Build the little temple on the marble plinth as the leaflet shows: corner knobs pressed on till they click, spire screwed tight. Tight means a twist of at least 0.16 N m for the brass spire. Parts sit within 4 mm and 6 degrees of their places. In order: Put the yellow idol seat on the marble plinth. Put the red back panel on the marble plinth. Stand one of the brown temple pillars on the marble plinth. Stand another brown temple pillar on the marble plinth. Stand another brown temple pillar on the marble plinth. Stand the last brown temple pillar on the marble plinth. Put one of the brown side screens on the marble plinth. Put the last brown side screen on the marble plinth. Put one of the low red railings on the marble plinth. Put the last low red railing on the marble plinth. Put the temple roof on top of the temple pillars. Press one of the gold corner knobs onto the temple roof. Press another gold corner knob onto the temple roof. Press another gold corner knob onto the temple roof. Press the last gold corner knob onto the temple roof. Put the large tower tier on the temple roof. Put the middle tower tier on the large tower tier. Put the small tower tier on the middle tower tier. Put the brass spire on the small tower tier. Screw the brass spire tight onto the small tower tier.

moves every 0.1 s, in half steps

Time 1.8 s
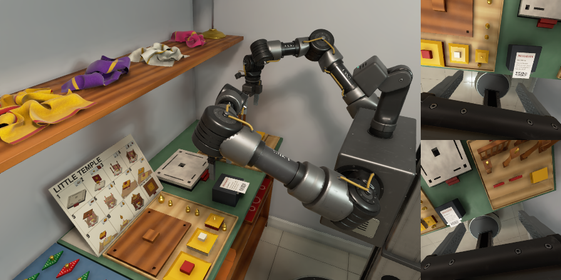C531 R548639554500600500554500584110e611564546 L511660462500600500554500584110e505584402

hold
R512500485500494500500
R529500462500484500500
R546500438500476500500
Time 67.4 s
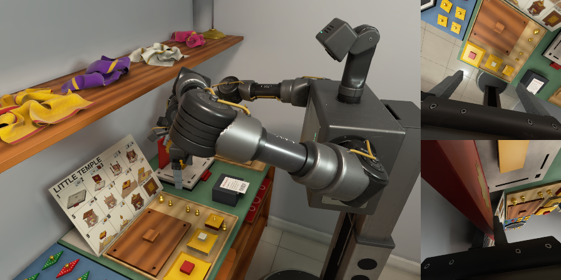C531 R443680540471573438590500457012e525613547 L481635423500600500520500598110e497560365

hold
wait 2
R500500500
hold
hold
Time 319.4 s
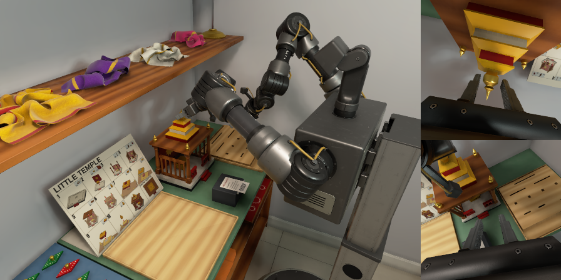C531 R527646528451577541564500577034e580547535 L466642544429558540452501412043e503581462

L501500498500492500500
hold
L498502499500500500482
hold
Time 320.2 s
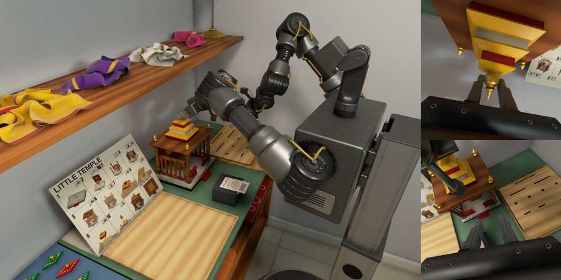C531 R527646528451577541564500577034e580548536 L466642544427558536456500410029e504581464

L501500498500502500495
L500500500500512500500
L502502501500522500500e471484468
L502502501500532500500
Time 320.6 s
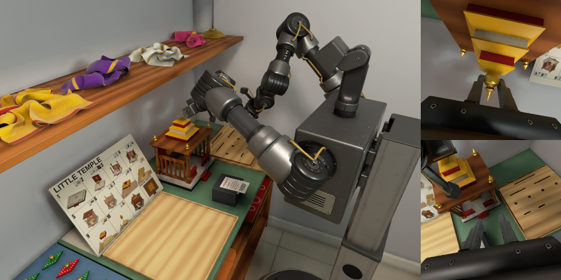C531 R527646528451577541564500577034e580548536 L466642544430557543447500415029e501580461

L503502499500538500500
L502502501498542499500
L502502501498542499500
L502502501500542500500
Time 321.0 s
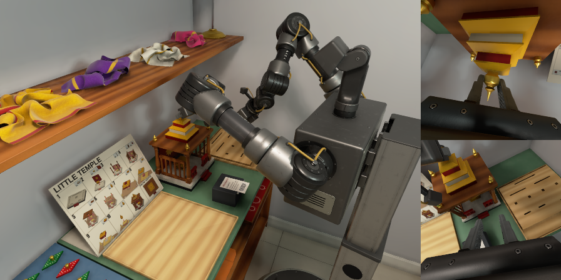C531 R527646528451577541564500577034e580548536 L467642545446558561425500433029e491578448

L504502500500542500500
L504502500500542500500
L502502501498544499500
L503502499498544499500
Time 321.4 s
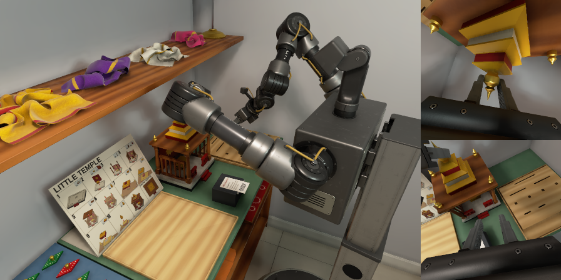C531 R527646528451577541564500577034e580548536 L467642545466558574409500458029e482580436

L504502500500542500500
L504502500500542500500e478514466
L504502500500542500500
L503502499499542502500
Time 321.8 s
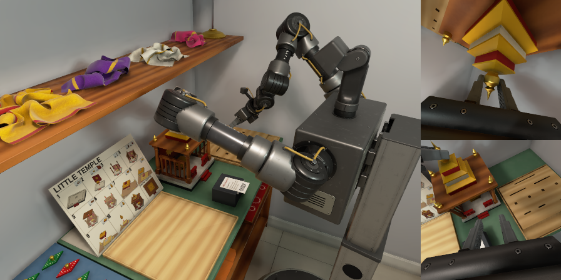C531 R527646528451577541564500577034e580548536 L468642545489558581401500486029e477583429

L504502500499542502500
L503502499500542500500
L505502498500542500500
L505502498500542500500
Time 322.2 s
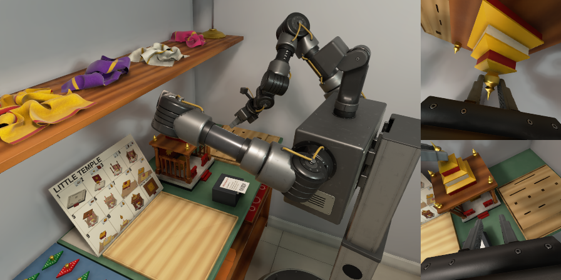C531 R527646528451577541564500577034e580548536 L469642545513558581401500516029e475587428

L504502500499542502500
L504502500499542502500
L505502498500542500500
L503502497500542500500
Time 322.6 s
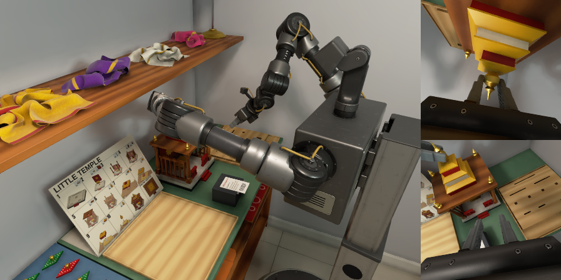C531 R527646528451577541564500577034e580548536 L469642545536558573410500544029e476591433

L503502499500540500500
L504502500500536500500
L504502500499530502500
L503502499499518502500
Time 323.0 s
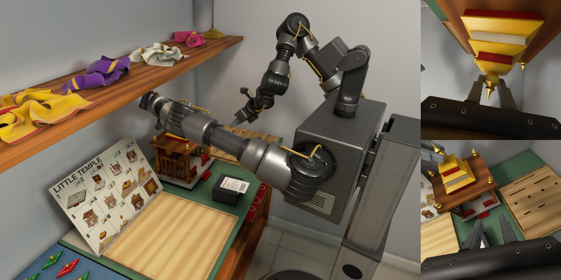C531 R527646528451577541564500577034e580548536 L470642544552558563423500564029e480597443

L503502499500508500500
hold
hold
hold
L502500501500500500514
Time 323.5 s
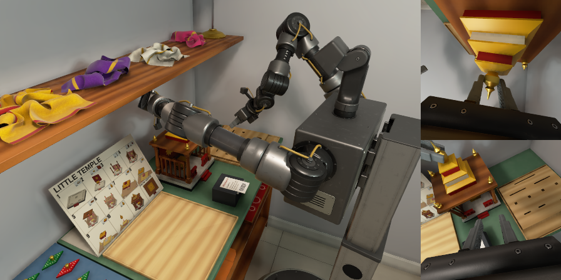C531 R527646528451577541564500577034e580548536 L470642544553558562424500565029e481599445

L502500501500498500500
L500500500500488500500
L497498501500478500500
L498496499500468500500
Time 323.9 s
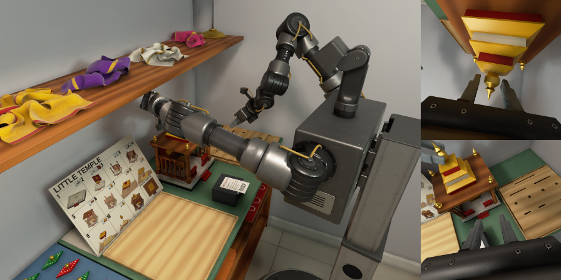C531 R527646528451577541564500577034e580548536 L470643545550558565421500561043e479596441

L498498499500462500500
L498498499500458500500
L497500501499458502500
L497498501499460502500
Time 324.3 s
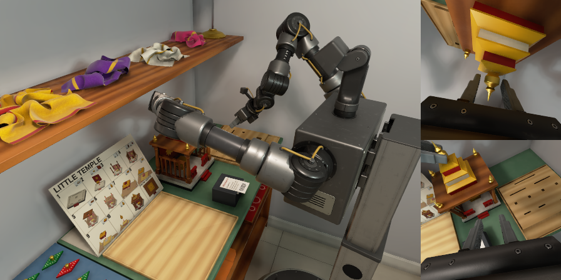C531 R527646528451577541564500577034e580548536 L469642545528558577406500534043e475590431

L497500501500460500500e498476478
L496500500500460500500
L496500500500458500500
L497498501500458500500
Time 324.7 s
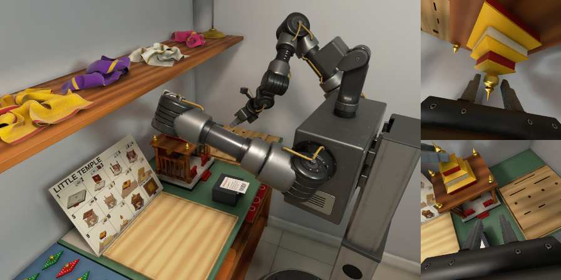C531 R527646528451577541564500577034e580548536 L468642545504558581400500505043e475586427

L498500499500460500500
L498500499500460500500
L497500501500460500500
L497498501499458502500
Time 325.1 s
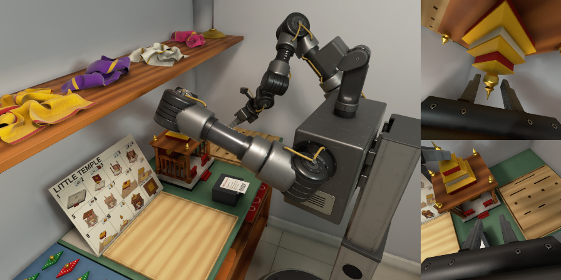C531 R527646528451577541564500577034e580548536 L467642545481558579403501476043e477583430

L498500499499458502500
L498500499500458500500e534478547
L498500499500458500500
L498498499500458500500
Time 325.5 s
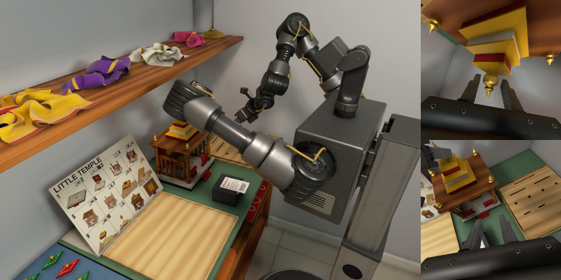C531 R527646528451577541564500577034e580548536 L467642545461558572412501452043e483579439

L499500497500458500500
L497500497498458499500
L497500497497458501500
L499500497499458502500
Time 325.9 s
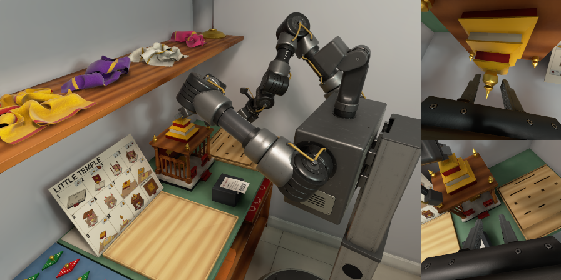C531 R527646528451577541564500577034e580548536 L466642544440558555433500426043e492578451

L501502498500460500500
L499502497498464499500
L499502497498468499500
L499500497500480500500
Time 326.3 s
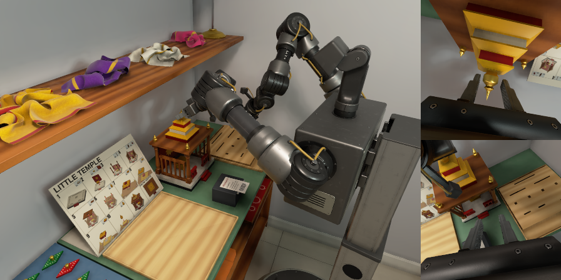C531 R527646528451577541564500577034e580548536 L466642544428558538454500411043e503581462

hold
hold
L499502497500500500482
hold
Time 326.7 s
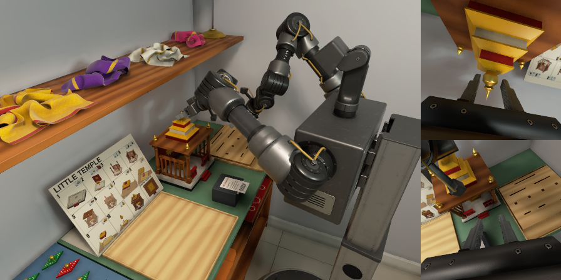C531 R527646528451577541564500577034e580548536 L466642543427558536457501410043e504581464

hold
L500500500
L500500500498502499500
L500502500498512499494
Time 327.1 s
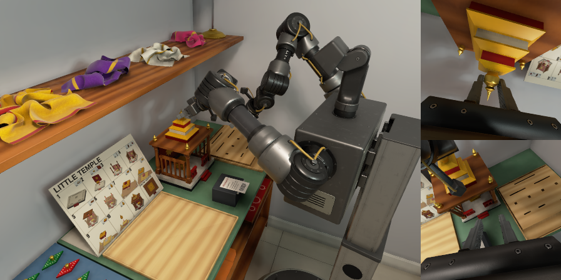C531 R527646528451577541564500577034e580548536 L466642544427558536456501410030e504581464

L500502500500522500500
L500502500500532500500
L500502500499540502500e449482441
L500502500499542502500
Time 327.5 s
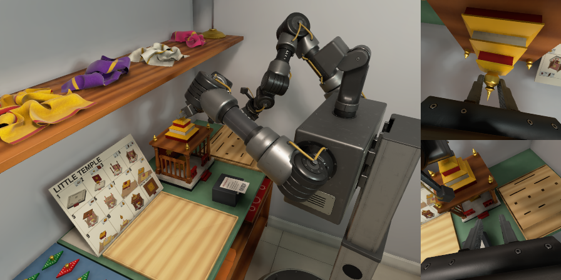C531 R527646528451577541564500577034e580548536 L466642544436557551439501421030e495579455

L502502501498542499500
L502502501498542499500
L502502501498542499500
L502502501500542500500
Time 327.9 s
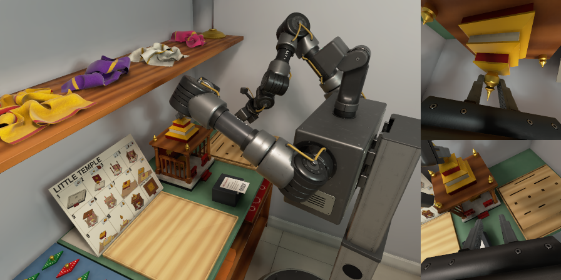C531 R527646528451577541564500577034e580548536 L467642545453558567418501442030e485578442

L503502499499542502500
L503502499499542502500
L504502501500542500500
L504502501500542500500
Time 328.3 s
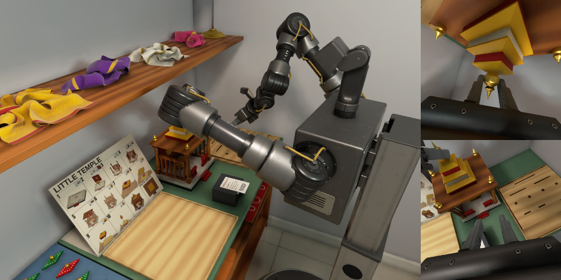C531 R527646528451577541564500577034e580548536 L467642545472557577406500465030e478582432

L504502500499542502500
L503502499499542502500e487512483
L503502499499540502500
L503502499499540502500
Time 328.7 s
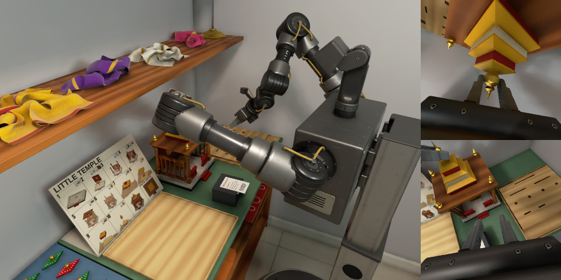C531 R527646528451577541564500577034e580547536 L468642545498557582400500497030e475585427

L504502500500542500500
L503502497500542500500
L503502497499542502500
L504502500499542502500
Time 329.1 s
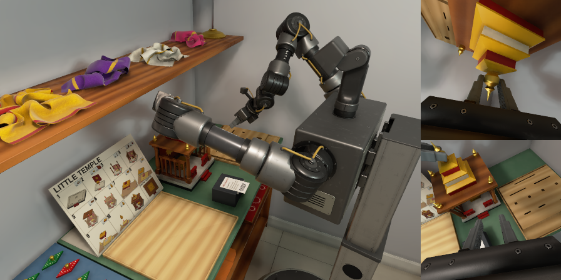C531 R527646528451577541564500577034e580548536 L469642545522557579404500527030e475589429

L504502500499542502500
L504502500499540502500
L504502500500540500500
L504502500500538500500
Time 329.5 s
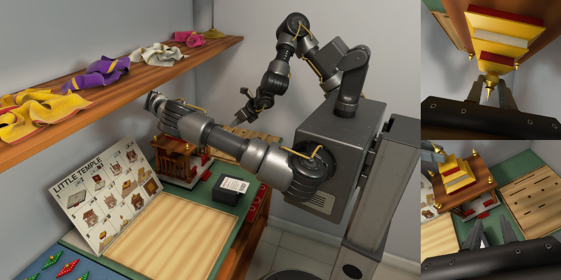C531 R527646528451577541564500577034e580547536 L469642544544558569415500553030e477594438

L503502499499530502500
L504502500499518502500
hold
hold
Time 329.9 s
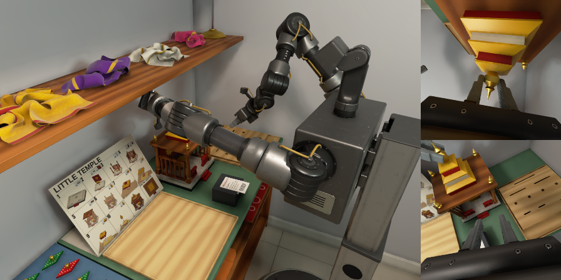C531 R527646528451577541564500577034e580547536 L470642544553558562424500565030e481598445

hold
hold
L500504504500500500514
L500504506
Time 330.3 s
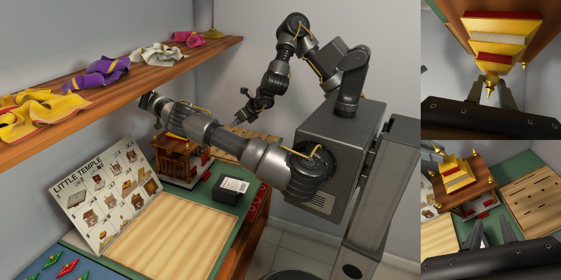C531 R527646528451577541564500577034e580548536 L470642544553558562424500565030e481599445

L500504506500490500500
L500502504500478500500
L497498501500466500500
L496496499499460502500
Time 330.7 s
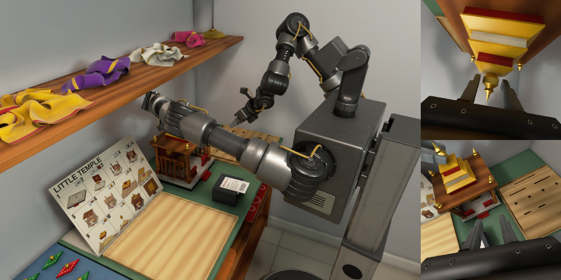C531 R527646528451577541564500577034e580548536 L469643546547558567418501557044e478595439

L498498499499460502500
L498498499502460501500
L497500501500458500500
L496498500500458500500
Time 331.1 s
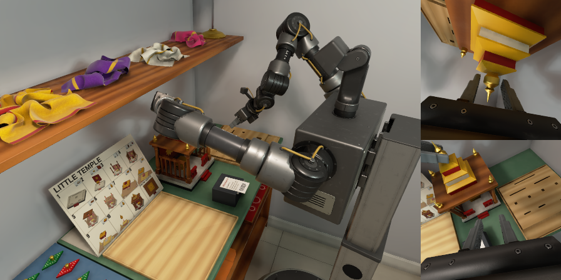C531 R527646528451577541564500577034e580548536 L469643545522558579404500527044e475590430

L497500501500460500500
L497498501500460500500
L497500501500458500500e508476501
L497500501500458500500
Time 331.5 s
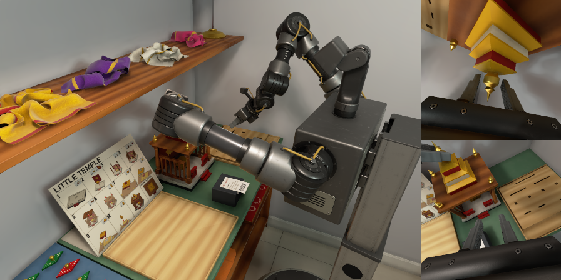C531 R527646528451577541564500577034e580547536 L468643546499558582400500498044e475586428

L498500499500458500500
L498500499499460502500
L496500499499460502500
L496500499500460500500
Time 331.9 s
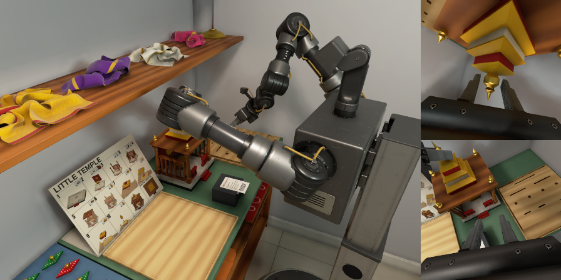C531 R527646528451577541564500577034e580547536 L467643545475558578405500469044e478582432

L498498499500458500500
L498500499500458500500
L498500499500458500500
L498500499500458500500e547488562
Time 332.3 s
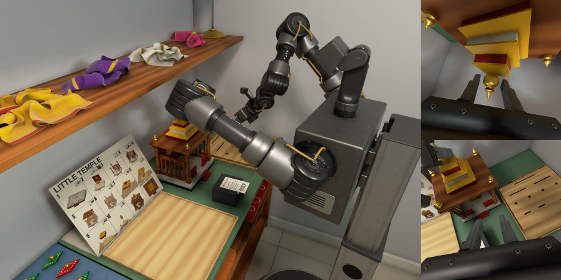C531 R527646528451577541564500577034e580547536 L467643545453557567418501443044e485580442

L498498499497458501500
L499500497497458501500
L499500497500458500500
L499502497500460500500
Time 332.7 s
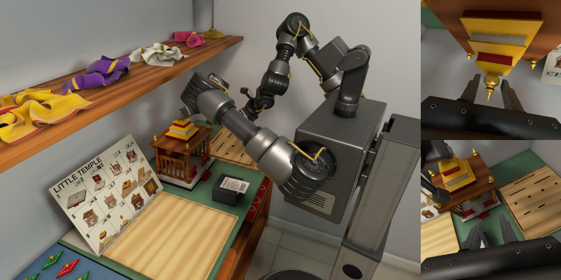C531 R527646528451577541564500577034e580547535 L466643545436557551438501421044e495579455

L497500497498462499500
L499500497498468499500
L501500498500480500500
L501502498
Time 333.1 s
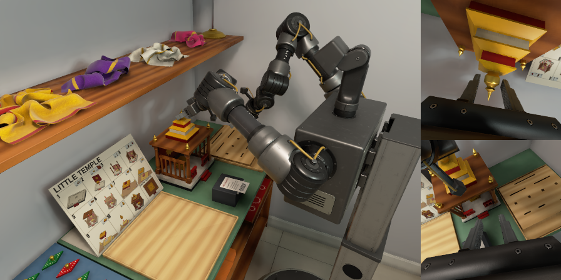C531 R527646528451577541564500577034e580547535 L466643545427558536456501410044e504582464

hold
L499500497500500500482
L500500500
hold
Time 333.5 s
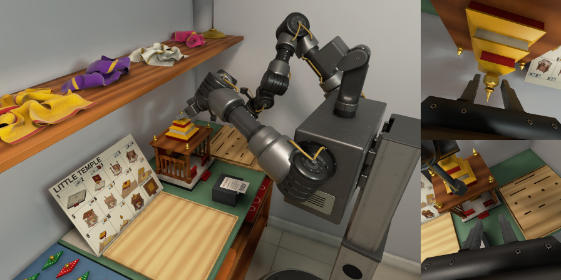C531 R527646528451577541564500577034e580547536 L466643544426558536457501410044e504582464

hold
hold
hold
hold
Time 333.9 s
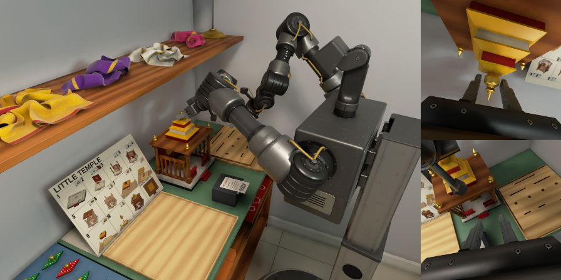C531 R527646528451577541564500577034e580547536 L466643544426558536457501410032e504582464

hold
L500500500498502499500
L500502500498512499500
L502502501500524500494
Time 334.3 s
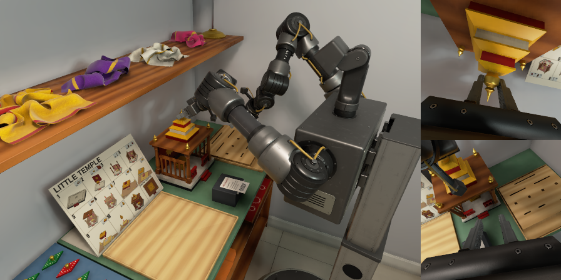C531 R527646528451577541564500577034e580547536 L466643544428558538454500411029e503582463

L502504501500534500500
L502504501500538500500
L501502503498542499500
L503502503498542499500e453490438
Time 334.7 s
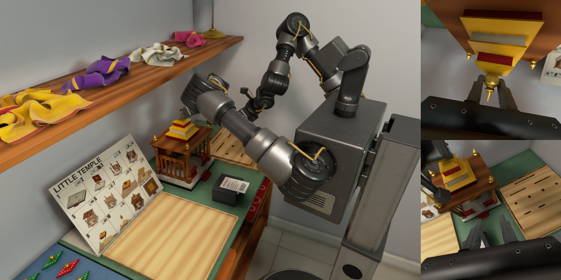C531 R527646528451577541564500577034e580547536 L466643545439558555433501426029e492580452

L503502503500542500500
L504502501499542502500
L504502501500544500500
L502502501500544500500
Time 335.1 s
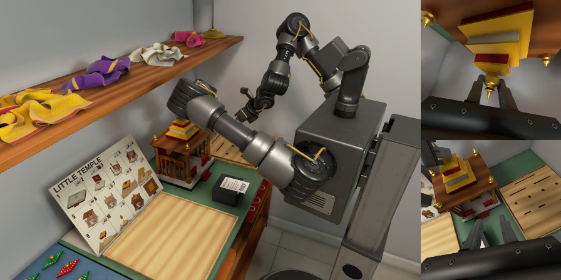C531 R527646528451577541564500577034e580548536 L467643545457557570415500448029e484580440

L502502501500544500500
L504502501500544500500
L504502501500544500500
L504502500500544500505
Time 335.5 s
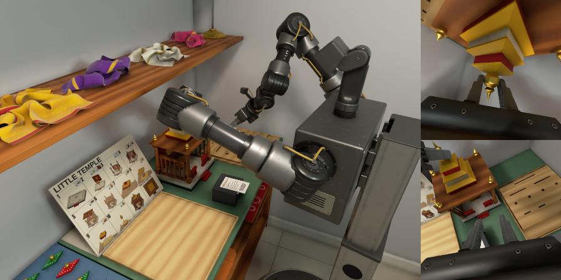C531 R527646528451577541564500577034e580548536 L468643546479557579403500475030e477583431

L503502499499544502504
L503502499499544502500
L503502499500542500500
L504502500498544499500
